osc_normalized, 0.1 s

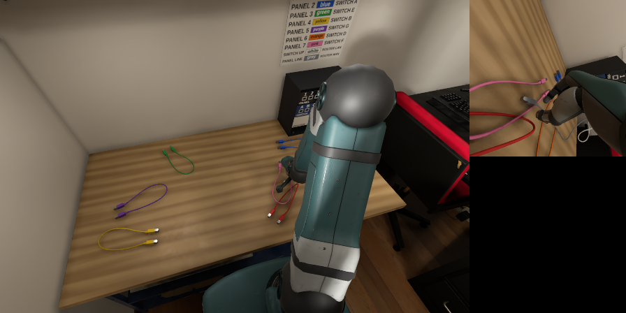R 469 -207 845, 2 -39 -92, 100 1 1, 10, tips 15 29 124, 16 64 125, 6 43 74. Base. Head -15 49. Camera 16 153 1562, 64 -17 -75, -26 -97 0

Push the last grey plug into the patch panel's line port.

[0.000, 0.037, -0.011, -0.106, -0.004, 0.117, 0.81, 0.000, 0.000, 0.000, 0.000, 0.000, 0.000, 0.000, 0.000, 0.000, 0.000, 0.000, 0.000, 0.000, 0.000]
